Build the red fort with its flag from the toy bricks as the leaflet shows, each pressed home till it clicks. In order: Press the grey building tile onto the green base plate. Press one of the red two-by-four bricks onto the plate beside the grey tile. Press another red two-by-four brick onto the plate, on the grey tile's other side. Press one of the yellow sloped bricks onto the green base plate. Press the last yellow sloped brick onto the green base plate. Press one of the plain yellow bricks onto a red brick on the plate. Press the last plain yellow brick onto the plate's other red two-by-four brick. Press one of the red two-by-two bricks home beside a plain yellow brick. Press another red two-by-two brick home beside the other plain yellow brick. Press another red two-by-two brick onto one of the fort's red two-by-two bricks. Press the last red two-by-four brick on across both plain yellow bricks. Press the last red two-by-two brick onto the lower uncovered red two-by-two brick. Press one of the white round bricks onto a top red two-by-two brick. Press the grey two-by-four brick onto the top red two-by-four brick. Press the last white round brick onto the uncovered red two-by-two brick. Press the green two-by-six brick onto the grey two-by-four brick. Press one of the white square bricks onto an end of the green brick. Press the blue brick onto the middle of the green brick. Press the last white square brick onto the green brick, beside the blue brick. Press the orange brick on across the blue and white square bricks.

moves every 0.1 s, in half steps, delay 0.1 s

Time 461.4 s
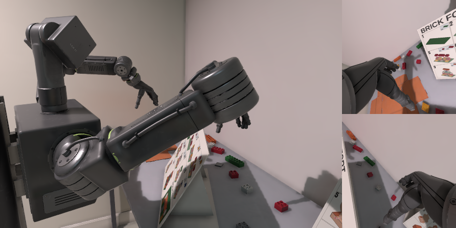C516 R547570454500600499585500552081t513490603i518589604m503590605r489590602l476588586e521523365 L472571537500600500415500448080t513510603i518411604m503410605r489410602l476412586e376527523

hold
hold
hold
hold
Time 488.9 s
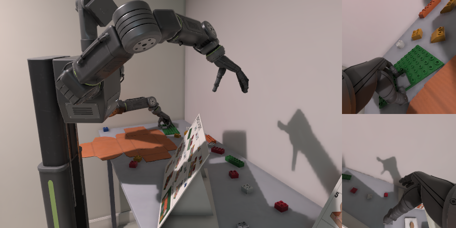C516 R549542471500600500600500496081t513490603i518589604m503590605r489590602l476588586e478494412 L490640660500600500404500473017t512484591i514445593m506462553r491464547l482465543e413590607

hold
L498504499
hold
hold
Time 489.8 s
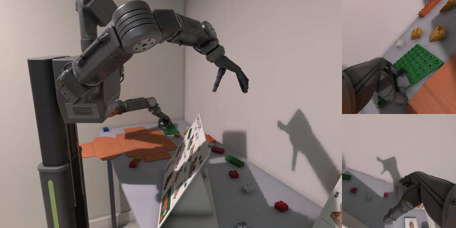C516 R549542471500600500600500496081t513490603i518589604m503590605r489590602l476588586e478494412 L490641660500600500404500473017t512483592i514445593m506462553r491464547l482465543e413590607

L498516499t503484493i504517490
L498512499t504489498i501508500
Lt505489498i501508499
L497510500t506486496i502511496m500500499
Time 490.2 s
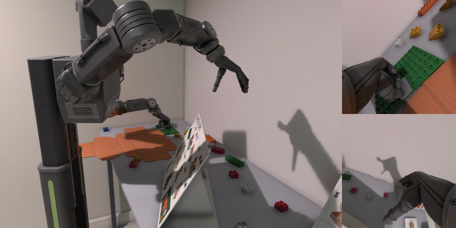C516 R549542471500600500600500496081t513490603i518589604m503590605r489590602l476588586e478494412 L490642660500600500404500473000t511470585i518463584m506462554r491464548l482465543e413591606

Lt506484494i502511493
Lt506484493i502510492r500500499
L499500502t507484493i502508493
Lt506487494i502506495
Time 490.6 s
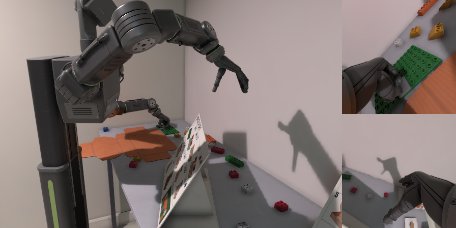C516 R549542471500600500600500496081t513490603i518589604m503590605r489590602l476588586e478494412 L490643660500600501404500473000t511464585i518469584m506462553r491464548l482465543e413591606

hold
Lt505490495i502504496
Lt505492495i503503496
Lt504493496i503501498
Lt503498499i502498501m500499498r500499498l500500498
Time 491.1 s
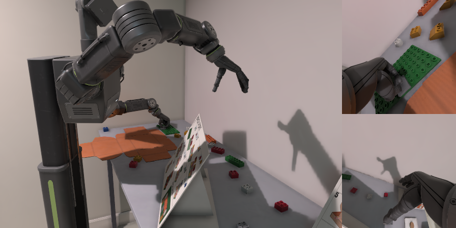C516 R549542471500600500600500496081t513490603i518589604m503590605r489590602l476588586e478494412 L490643660500600500404500473000t510462585i518468584m506462553r492464547l482465543e413591606

Lt502501501i499496502
Lt502505503i502493505
Lt503507504i501492505r500499499l500499500
L498500499t504499500i502501500m500501502r500500502l500500502
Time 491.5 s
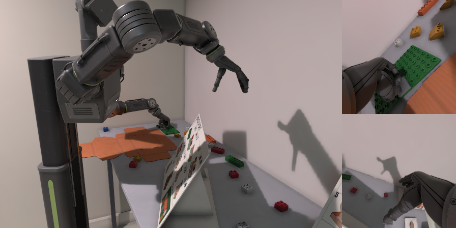C516 R549542471500600500600500496081t513490603i518589604m503590605r489590602l476588586e478494412 L490642660500600500404500473000t510464585i517464586m506461551r492463545l482465541e413591606

L498494499t505491495i503507495
L498488499t505492496i502508495
L498480499t505494498i502504498
L498474499t505497500i501501501
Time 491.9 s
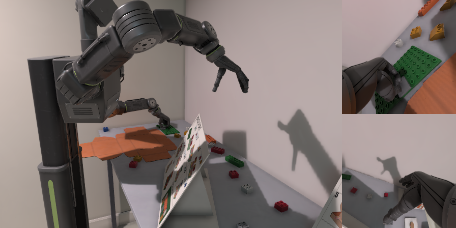C516 R549542471500600500600500496081t513490603i518589604m503590605r489590602l476588586e478494412 L490642660500600500404500473000t510463585i518466585m506462553r492464547l481465543e413591606

L498476499t505498501i501500501
L498482499t505499501i500499501m500500501r500501500
Lr500501501l501501501
hold
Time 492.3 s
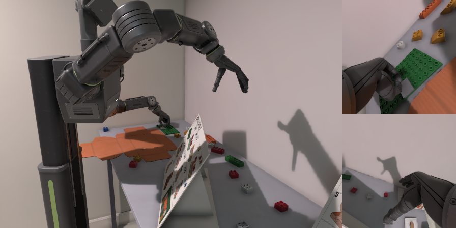C516 R549542471500600500600500496081t513490603i518589604m503590605r489590602l476588586e478494412 L490638660500600500404500473000t510464587i518465587m506463553r492464547l481465543e412590607

Lt504501501i500498501m500500499r500499499l500500499
Lt504505503i500494503
Lt504506503m500500502r500500501l500500501
Li500494503m500501504r500502503l501501503
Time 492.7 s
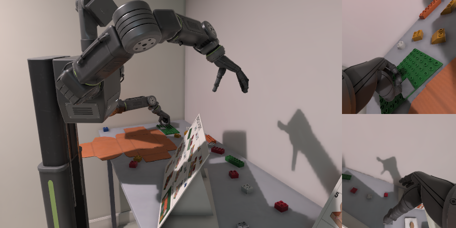C516 R549542471500600500600500496081t513490603i518589604m503590605r489590602l476588586e478494412 L490638661500600500404500473000t510465587i517462588m506463553r492464547l481465543e412590607

Li501497502r500502504
L488500495498500499500t502501500
L474502491t501495497i501505497
L471508488t502491495i501508494m500499499r500499499l500500499
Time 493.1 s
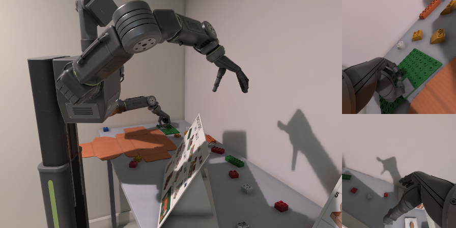C516 R549542471500600500600500496081t513490603i518589604m503590605r489590602l476588586e478494412 L490638660500600500404500473000t514469589i518458591m506464557r492466551l482466546e412590607

L479512490i500507495m500500498r500500498
L491516495t501496498i498503498m500500497r500500498l500500498
L497516497t501501501i500499501m500500498r500500498
L498516499r499499499l500499499
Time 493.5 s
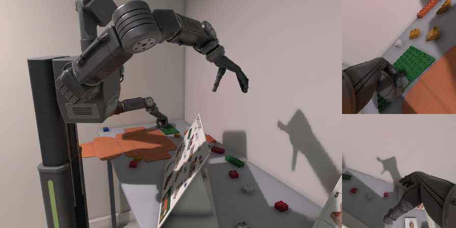C516 R549542471500600500600500496081t513490603i518589604m503590605r489590602l476588586e478494412 L487640659500600500404500473000t513467588i517460590m506463554r492465549l482466544e409590605

L498514499t501501501m500500501r499499500l500500501
L497516497m500500502r500500502
L497520497t501496499i500504498
L497520497t502492497i501507496r501500500
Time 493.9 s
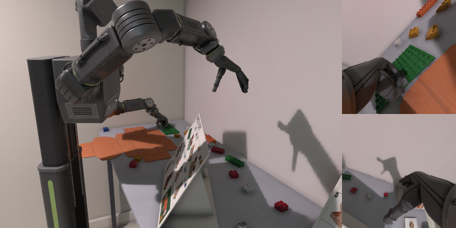C516 R548542471500600500600500496081t513490603i518589604m503590605r489590602l476588586e478494412 L487642659501600500404501473000t513469588i517459589m506463555r492465549l482466545e410591605

Lm500499499r500499498l500499499
Lt502491497i501507497m500500498
Ll500499498
Lm500500498r499500499
hold
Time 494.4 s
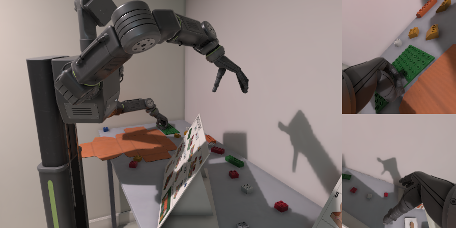C516 R548542471500600500600500496081t513490603i518589604m503590605r489590602l476588586e478494412 L487642659501600500404501473000t513468588i517460589m506463554r492464548l481465543e410591605

L496516499
L496508499
L496498499r500499499
L497486500
L497472500
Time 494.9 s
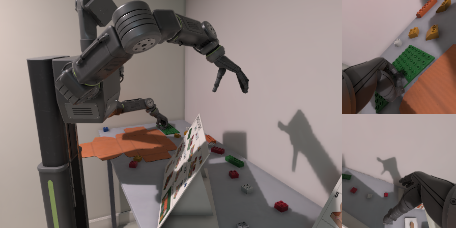C516 R549542471500600500600500496081t513490603i518589604m503590605r489590602l476588586e478494412 L487642659501600500404500473000t513468589i517460590m506463553r491464547l481465543e410591605

L497456500
L497446497
L497446497
L498454499
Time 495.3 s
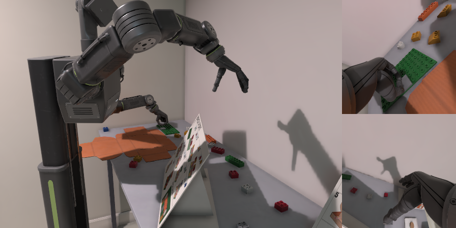C516 R549542471500600500600500496081t513490603i518589604m503590605r489590602l476588586e478494412 L487635659500600500404500473000t513468589i517460590m506463553r491464547l481465543e408589606

L498470499
hold
Lt502495498i501505497m500499498r500499499l500499499
Lt502500500i500501500m500499499r500500499
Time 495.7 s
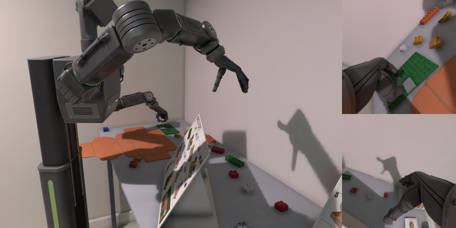C516 R549542471500600500600500496081t513490603i518589604m503590605r489590602l476588586e478494412 L487631659500600500404500473000t513468589i517460590m506463553r491464547l481465543e407588607

Li500500499m500500501r500501501l501501501
Lt501500500i500500499m500501503r500502502
Lt501501501i500498502m499501504
Lt501507508i498487512m499502515l500500501
Lt499523515i499471516m498493535r500501502l500500501
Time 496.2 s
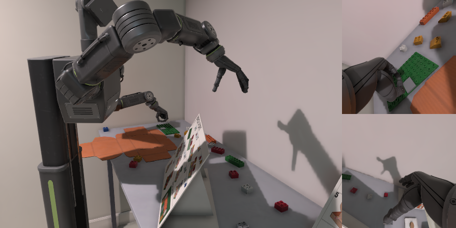C516 R549542471500600500600500496081t513490603i518589604m503590605r489590602l476588586e478494412 L486631659500600500404500473000t514469590i516458591m506463554r491465548l482466543e407588607

Lt498536513i502459512m499461548r500501505
Lt499531507m498448538l500501503
Lt500520500i505482498m501454517
Lt500510498i503492498r500500502
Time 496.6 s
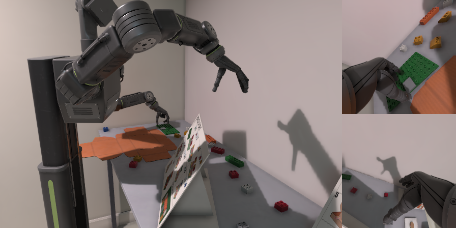C516 R549542471500600500600500496081t513490603i518589604m503590605r489590602l476588586e478494412 L486631659500600500404500473061t513500606i517419607m503435604r491466552l482466545e407588607

Li502494498m502491499r500500502l500500501
Ll500500501
L500498497t499498501i501500500m500502500r500500502l501501503
L508494481500504500500t499492501i500506500m500509500
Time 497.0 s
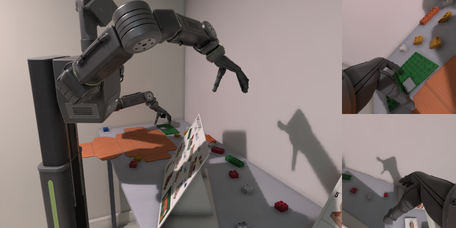C516 R549542471500600500600500496081t513490603i518589604m503590605r489590602l476588586e478494412 L486631659500600500404500473080t513510603i520414605m505411605r491466554l481466547e407588607

L521490457500510500500t500489501i500511500m500512500
L537490429500530500500t500489501m500512500
L549492405500554500500i500509499m500512500
L558496389500572500500t500496499i500504500m500505500
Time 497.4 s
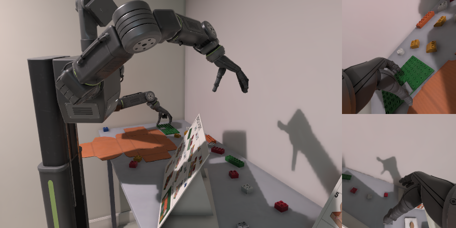C516 R549542471500600499600500496081t513490603i518589604m503590605r489590602l476588586e478494412 L489630654500600500402500479065t513501605i520424606m505422605r491466556l482467550e407588607

L562498382500582500500t500497498i500505500m500505500
L563498380498586499500t500499499i500501500m500501500
L563496380498588499500t500497500i500505500m500505499r500500499
L564496379498588499500i500501500m500501500e563472543
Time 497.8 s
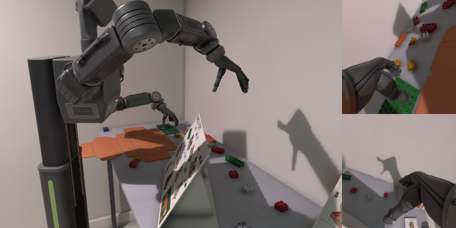C516 R549542471500600499600500496081t513490603i518589604m503590605r489590602l476588586e478494412 L499630636499600500402499521053t513495605i520429605m505429605r491466556l482467550e411587610

L564496379498588499500t500495500i500502500m500502500e575462548
L563498380498588499500t499500500i500499500m500499500e586454550
L563498380498588499500t500498500i500501500m500501500e603452543
L562498382498588499500i500499500m500499500e616454533
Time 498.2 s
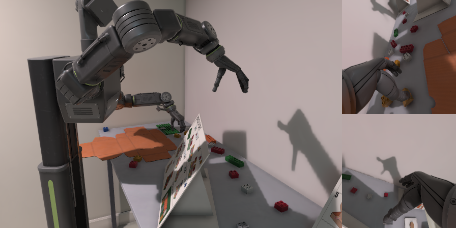C516 R549542471500600499600500496081t513490603i518589604m503590605r489590602l476588586e478494412 L511630616500600500424499565048t513492605i520431605m505431605r491466555l482467550e423582617

L562496382498588499500e628462517
L559496385498586499500e632476497
L558498389498582499500e632486478
L550502408498568499500e615494470
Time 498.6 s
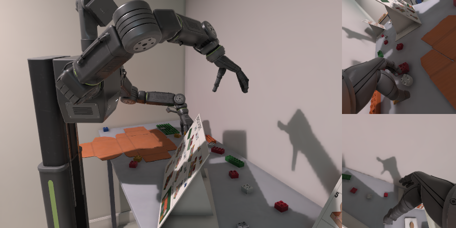C516 R549542471500600499600500496081t513490603i518589604m503590605r489590602l476588586e478494412 L521630597500600500464500593048t513491605i520430605m505430605r491466555l482467550e442576620

L539510430500550500500e588496470
L522510459501530498500e555498479
hold
hold
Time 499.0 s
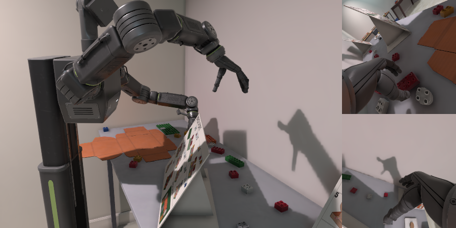C516 R549542471500600499600500496081t513490603i518589604m503590605r489590602l476588586e478494412 L528632584500600500495500600048t513491605i520430605m505430605r491466555l482467550e458575616

hold
hold
hold
hold
hold
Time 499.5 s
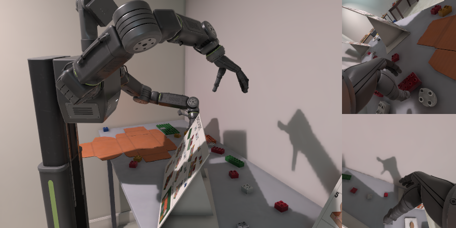C516 R549542471500600500600500496081t513490603i518589604m503590605r489590602l476588586e478494412 L529632583500600500497500600048t513491605i520430605m505430605r491466555l482467550e459575616

L497498500
L497500500
hold
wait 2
L496514499t500499500i500502500m500502500e504500498
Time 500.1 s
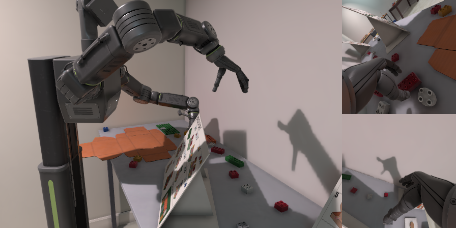C516 R549542471500600500600500496081t513490603i518589604m503590605r489590602l476588586e478494412 L529632583500600500497500600048t513491605i520430605m505430605r491466555l482467550e459575616

L494528498500498500500t500496500i500505500m500505500e506498500
L494538498500496500500e508496499
L496536499t500495500i500505500m500505500e508494499
L497526497t500496500i500505500m500505500e510496498
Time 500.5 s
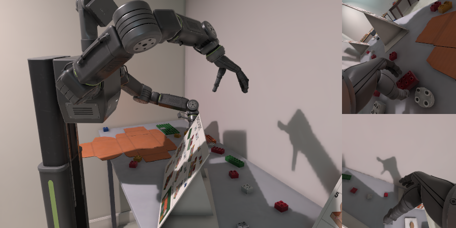C516 R549542471500600500600500496081t513490603i518589604m503590605r489590602l476588586e478494412 L528637583500600500496500600041t513488605i520435605m505435605r491466555l482467550e459575616

Lt500496500i500505500m500505500
Lt500496500i500505500m500505500
Lt500495500i500505500m500505500
Lt500495500i500505500m500505500
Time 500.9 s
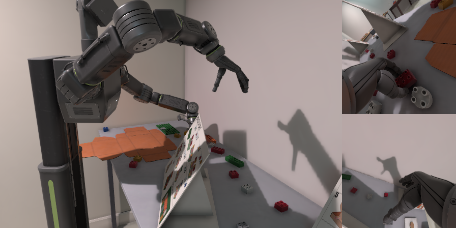C516 R549542471500600500600500496081t513490603i518589604m503590605r489590602l476588586e478494412 L528639583500600500496500600031t513484605i520440605m505440605r491466555l482467550e460574616

Lt500499500i500501500m500501500
Lt500493498i500503499m500502499
Lt501487497i499505499m500504498r500500498l500500498
L497484500t501483496i499507498m500507497l501500498
L497456500r500500497
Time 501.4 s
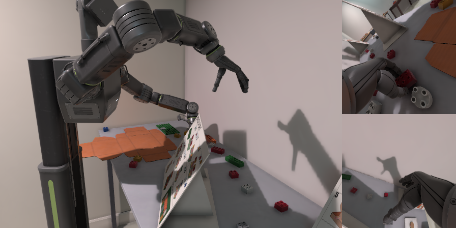C516 R549542471500600500600500496081t513490603i518589604m503590605r489590602l476588586e478494412 L528639583500600500496500600028t513482604i520442605m505441605r491466555l482467549e460574616

L498434499i499509498m500508498l501500498
L498424499r500500498e500460524
L498436499r500500498l500500498e503462521
Le504472514
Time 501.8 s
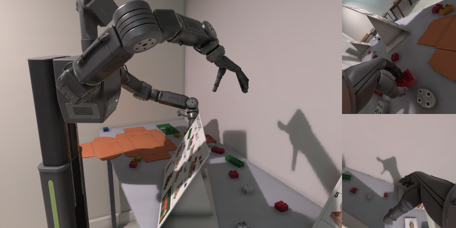C516 R549542471500600500600500496081t513490603i518589604m503590605r489590602l476588586e478494412 L528631583500600500496500600027t513482604i519442605m505442605r492466552l483467547e459570619

Lr500500498l500500498
hold
Lr500500498l500499498
hold
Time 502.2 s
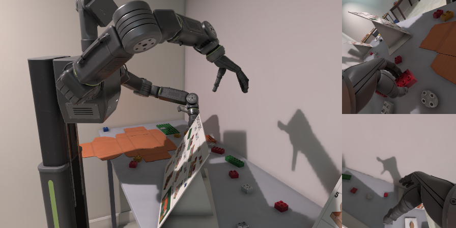C516 R549542471500600500600500496081t513490603i518589604m503590605r489590602l476588586e478494412 L528626583500600500496500600027t513482604i519442605m505442605r492467550l482467544e459566621

hold
L500496500500498500500
L505496504500492500500r500499499l500499499e498508496
L514494512500484497500e494514495
L522494521500472497500e488524492
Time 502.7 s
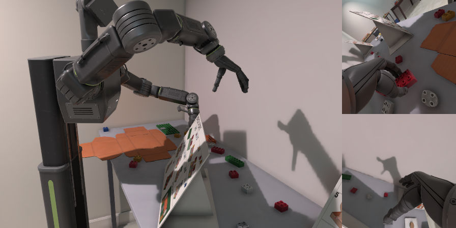C516 R549542471500600500600500496081t513490603i518589604m503590605r489590602l476588586e478494412 L529626584500600500493500600027t513482604i519442605m505442605r492466548l482466543e459566621

L528492535500460494500e484530491
L530492552500448494500e474536491
L530492573498436496500t502484496r500499499l500499500e467540490
L522494598497426497500e458544488
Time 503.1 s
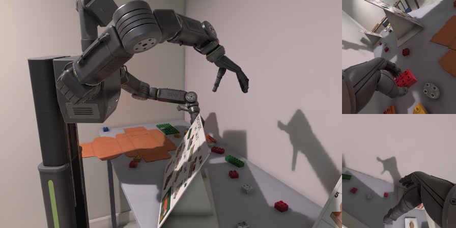C516 R549542471500600500600500496081t513490603i518589604m503590605r489590602l476588586e478494412 L534625590503600500471501596027t513482604i519442605m505442605r492466548l482465543e456571620

L508498626496416499500e447544489
L489502651497406500500e437544488
L463508676496398502500e427540490
L436510695496394505500e421536491
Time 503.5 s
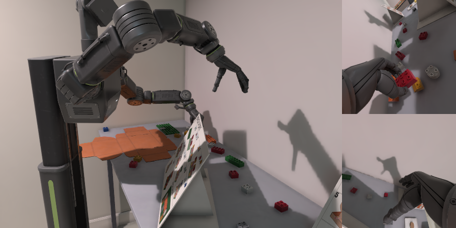C516 R549542471500600500600500496081t513490603i518589604m503590605r489590602l476588586e478494412 L535625610503600498430503572027t513482604i519442605m505442605r492465547l482465543e448578618

L408512706498392506500e416530491
L383512708500394506500e416524491
L362508698500400506500e416516491
L353502682503408505500e420508492
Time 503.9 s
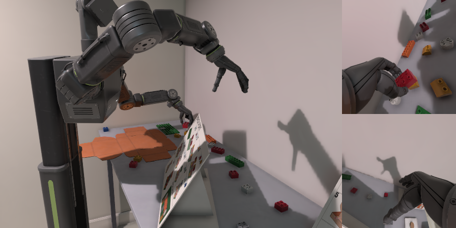C516 R549542471500600500600500496081t513490603i518589604m503590605r489590602l476588586e478494412 L521627643502600497402502520027t513482604i519442605m505442605r492465547l482465543e435583616

L354496659505420504500e428504491
L365492630505432504500e440500493
L390492598505448504500
L421492564505464504500
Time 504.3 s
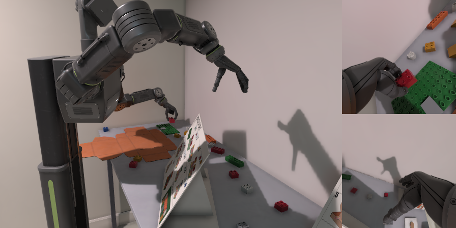C516 R549542471500600500600500496081t513490603i518589604m503590605r489590602l476588586e478494412 L499627669501600498403501476027t513482604i519442605m505442605r492465547l482465543e423584615

L456494533
L481496513
hold
hold
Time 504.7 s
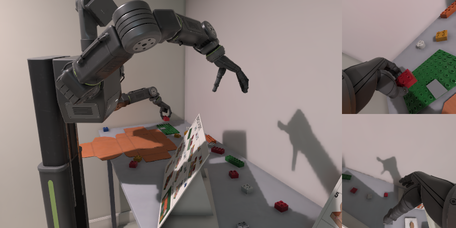C516 R549542471500600500600500496081t513490603i518589604m503590605r489590602l476588586e478494412 L491626675500600500406500465027t513482604i519442605m505442605r492465547l482465543e418584615

hold
L498514499
L498532499
L498544499
L497542497
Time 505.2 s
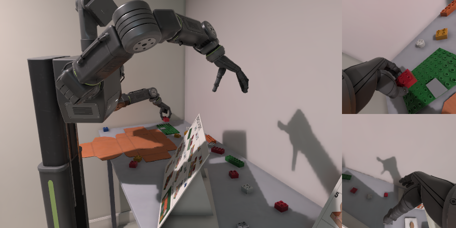C516 R549542471500600500600500496081t513490603i518589604m503590605r489590602l476588586e478494412 L491628675500600500406500465027t513482604i519442605m505442605r492465547l482465543e419584614

L498528496
hold
hold
L498500499
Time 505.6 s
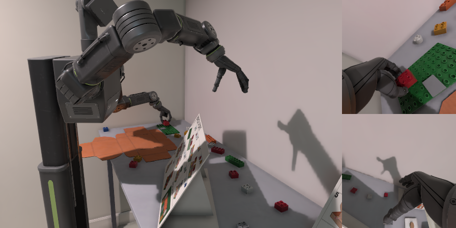C516 R549542471500600500600500496081t513490603i518589604m503590605r489590602l476588586e478494412 L491634675500600500406500465027t513482604i519442605m505442605r492465547l482465543e420586613

hold
Lt500485497i500508498m499508497r499499500
L495500496501500498500
L492502491503500497500
L492506488
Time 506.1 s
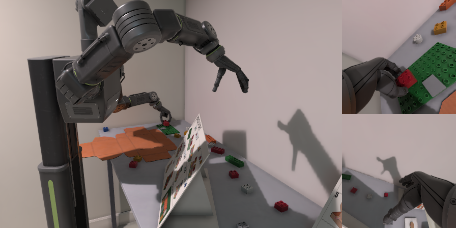C516 R549542471500600500600500496081t513490603i518589604m503590605r489590602l476588586e478494412 L491634675500600500406500465027t513482605i520442605m505442605r491464547l482465543e420586613

L495506490503502497500
L497506495
L497506497
L498504499500500500500
